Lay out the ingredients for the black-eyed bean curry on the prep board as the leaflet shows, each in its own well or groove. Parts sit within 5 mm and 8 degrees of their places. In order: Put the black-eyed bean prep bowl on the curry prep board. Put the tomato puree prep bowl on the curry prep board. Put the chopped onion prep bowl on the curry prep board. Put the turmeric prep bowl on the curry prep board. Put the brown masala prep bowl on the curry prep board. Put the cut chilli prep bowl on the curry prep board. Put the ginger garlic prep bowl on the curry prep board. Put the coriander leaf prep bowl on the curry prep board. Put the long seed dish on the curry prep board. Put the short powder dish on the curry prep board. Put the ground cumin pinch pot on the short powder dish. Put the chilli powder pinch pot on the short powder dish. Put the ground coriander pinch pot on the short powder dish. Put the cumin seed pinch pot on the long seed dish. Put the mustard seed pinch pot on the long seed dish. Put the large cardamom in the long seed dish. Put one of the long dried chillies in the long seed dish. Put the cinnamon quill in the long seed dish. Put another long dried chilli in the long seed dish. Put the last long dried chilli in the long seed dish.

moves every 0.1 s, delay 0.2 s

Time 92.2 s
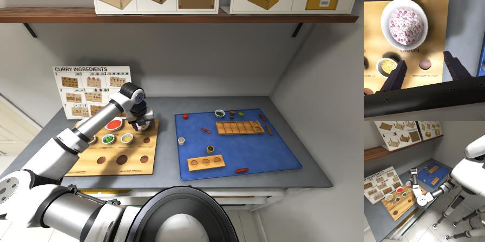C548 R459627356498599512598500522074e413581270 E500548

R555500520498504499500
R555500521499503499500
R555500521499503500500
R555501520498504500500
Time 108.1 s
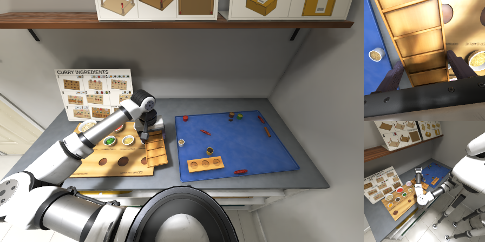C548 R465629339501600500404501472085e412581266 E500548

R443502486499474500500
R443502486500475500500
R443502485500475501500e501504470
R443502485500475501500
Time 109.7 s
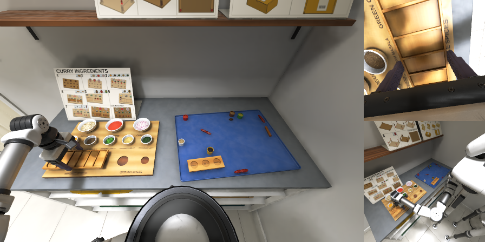C548 R381637319500600500501500400085e412583234 E500548

hold
hold
R502503501500501499500
R503506502
R503508502
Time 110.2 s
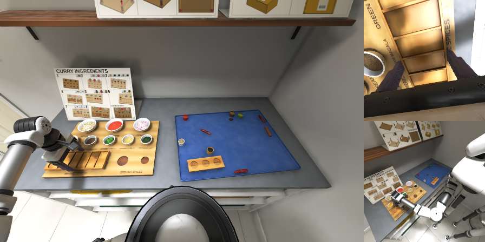C548 R381639319500600500502500400085e412584234 E500548

R501508501
hold
hold
R500501500
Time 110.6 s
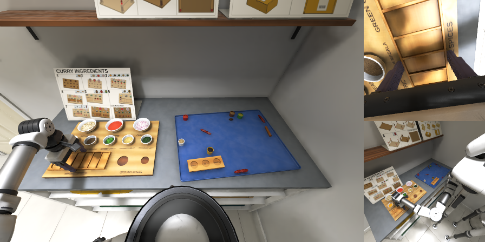C548 R382642320500600500501500400085e412585234 E500548

hold
R500501500499500500512
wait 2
R500501500
hold
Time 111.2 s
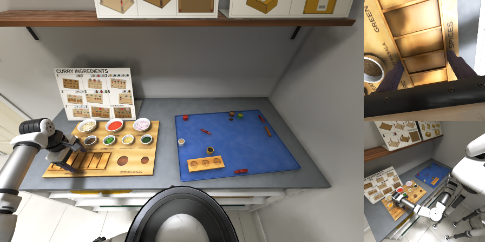C548 R382642320501600500501500400092e412585234 E500548

hold
R500490500
R503479500500502500475
R515470502501509500500
R529470503501517499500
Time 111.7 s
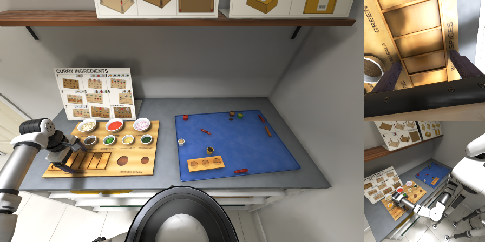C548 R382641320501600499501499400097e412585234 E500548

R541480504500525500500
R549492505500529500500
R554499506500532499500
R555500506500532499500
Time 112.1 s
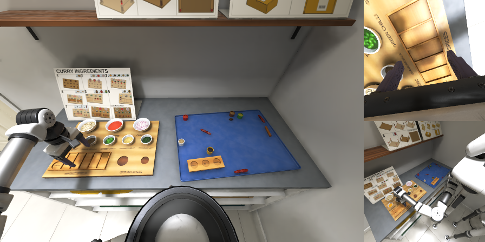C548 R393630321500600500479500402079e412579232 E500548

R555500506499532499500e499504506
R554500506500532500500e498504510
R554500507500533499500e498503514
R555500508500533499500
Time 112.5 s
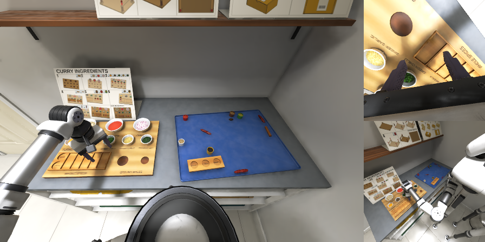C548 R416630323500600500438500422072e412580233 E500548

R555498509500532499500
R555501508500532500500
R554500509500532500500
R554500508500532499500
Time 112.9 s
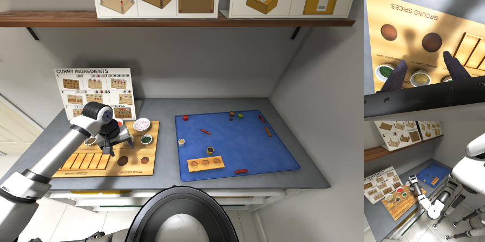C548 R438630325500600499409500459072e411580240 E500548

R555500507500532499500e501503538
R555500505500532499500e503504540
R555501503500532499500e505502542
R554502501500532499500e507500543
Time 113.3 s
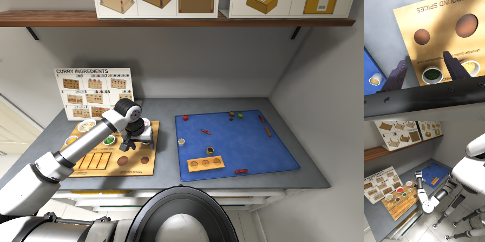C548 R461630328500600500400500505072e410580254 E500548

R555502497500532500500e510502545
R555501495500532500500
R555502492500532499500
R554504489500532499500
